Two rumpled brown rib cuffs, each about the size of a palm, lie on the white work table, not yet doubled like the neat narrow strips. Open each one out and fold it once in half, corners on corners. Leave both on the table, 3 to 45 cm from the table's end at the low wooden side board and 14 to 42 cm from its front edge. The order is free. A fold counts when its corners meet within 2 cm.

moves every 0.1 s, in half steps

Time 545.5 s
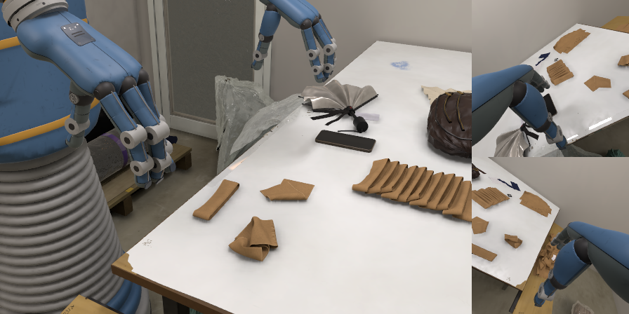C528 R458588425500600500587500451154t526483696i537667699m507668700r478668694e370433466 L540597559500600500413500549153t526517696i537333698m507332700r478331694e461440610

R497498500 L497496500
Li499500500m500503500
Li496500500m500531498r500517502
Li493500499m501569477r500566490
Li492500499m503584440r502593454
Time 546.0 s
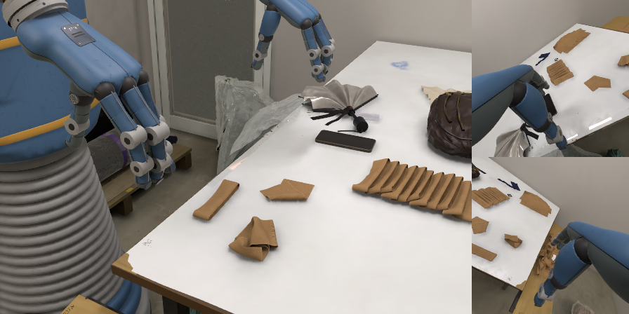C528 R458589425500600500587500451154t526483696i537667699m507668700r478668694e370433466 L540597559500600500413500549139t526517696i533334698m507371694r478360695e461440610

Li494500499m503559434r504576417
Li497500500m502524455r504533428
R499496501 L499498501m501506483
Lm500502490r500500490
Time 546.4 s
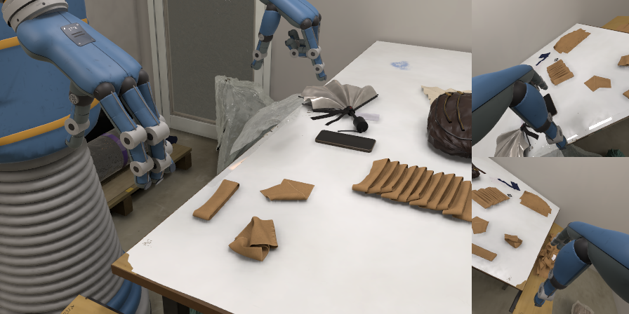C528 R457589425500600500587500451154t526483696i537667699m507668700r478668694e370433466 L540597559500600500413500549110t527518696i527333697m510430627r482435609e461440610

Lm500500493
Ri499500500m500497500
Ri496500500m500469498r500484502
Ri493500499m501431477r500434490
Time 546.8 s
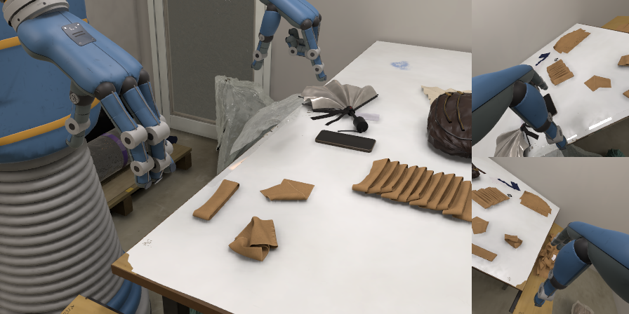C528 R458588425500600500587500451154t526483696i536667698m507658700r478664694e370433466 L540597559500600500413500549110t526518696i527333698m510430620r481435607e461440610

Ri492500499m503416440r502407454
Ri494501499m503441434r504423417
Rm503476455r504467428
Ri499500500m501494483
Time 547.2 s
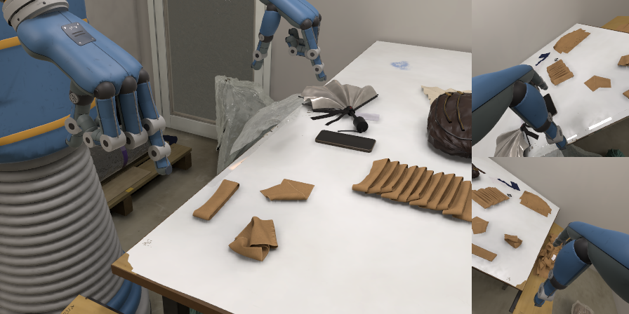C528 R458588425500600500587500451111t526482696i527668697m510571631r481564617e370433466 L540597559500600500413500549110t526518696i527333698m510430620r481435607e461440610

R497498500m500498490
Rt500501500i500499500m500500493r500500498 Lt500499500
R502506491501500499500t500509502i499491503m500500495 L497502486500504500500t500491502i499508502
R509522478503500497500t500514502i500486502 L493510464500510500500t500486502i499511502
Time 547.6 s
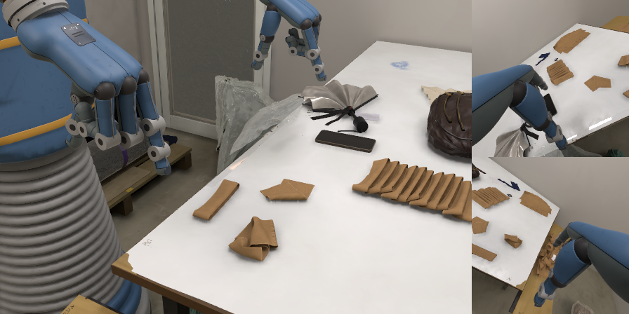C528 R458589425500600500587500451107t526484697i527665698m511570620r482565607e370433466 L540597558500600500413500549107t526516697i527336698m510430620r481435607e461440610

R521542459506500497500t500514501i500482501 L490522431500518500500t500486501i500510501
R530562441507500495500t500508500i500488500 L489532400500526500500i500512500
R538574426510500495500i500489500 L486540382500530500500i500512500
R540580420510500493500t500500498i500487500 L485542372499532499500t500500498i500512500
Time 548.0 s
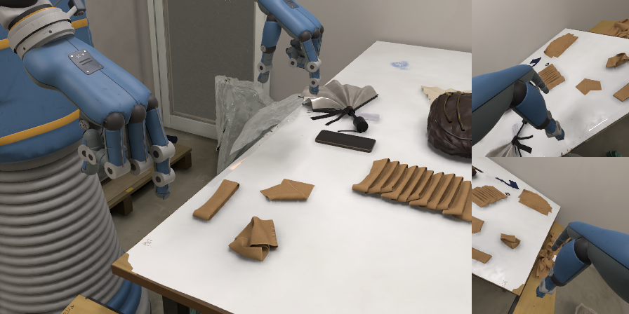C528 R463598417501600504587501451082t527500700i527645700m511570620r482565607e373442452 L539603545499600501420499560082t527500700i526353700m510430620r481435607e466446605

R540580420511502491500t500504498i500488500 L483542370497534497500t500497498i500512500
R539578422509502490500t500510500i500488500 L483542370497534497500t500490500i500512500
R535572429509502490500t500512500i500488500 L483542373496534499500t500488500i500512500
R530560441507502490500t500512500i500488500 L485544372496534499500t500489500i500512500
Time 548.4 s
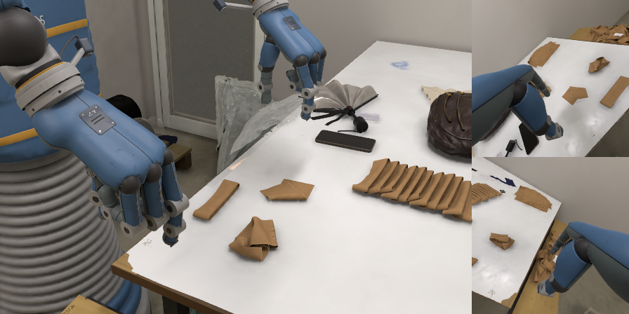C528 R470611404503599511587503451065t527508698i527628700m511570620r482565607e374458432 L537610523499600502433498574067t527492698i526369700m510430620r481435607e473455598

R521540459t500511500i500488500 L485544372496534499500t500489500i500512500
R512518481t500511500i500488500 L486544373494534497500t500489500i500512500
Rt500511500i501488500 L486542373494534497500t500490500i501512500
Rt500511500i501488500 L486542373493534499500t500490500i501511500
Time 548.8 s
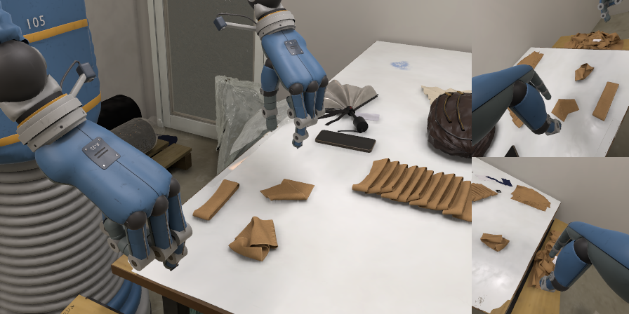C528 R472617398506599513587501451044t527522698i527613700m511570620r482565607e372465425 L534618502499600503449497586046t527479698i527383700m510430620r481435607e480469591

R500494503t500511500i500495500 L486542373493532499500t500490500i500505500
Rt500512500i500495500 L486544373493532499500t500489500i500504500
Rt500513500i500496500 L487544372493532499500t500488500
Rt500514500 L487544372494534497500t500496499i500506499m500500499r500500499
